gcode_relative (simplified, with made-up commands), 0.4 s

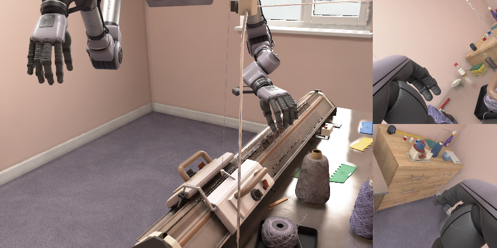R 569 -290 456, 0 0 -100, 100 0 0, 96, tips 15 -12 123, 26 105 124, 5 106 125, -16 106 122, -40 102 103. L 442 277 236, 54 17 -83, -81 -18 -56, 43, tips 15 -18 124, 23 -75 125, 5 -75 125, -13 -76 122, -34 -76 110. Base. Camera 1437 8 666, -92 0 -38, 1 100 -4

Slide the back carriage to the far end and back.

T2 G91 G1 X0.0 Y0.0 Z0.0 A0.0 B0.0 C0.0 S42.2
M100 (base) -18.2 46.9 -7.1
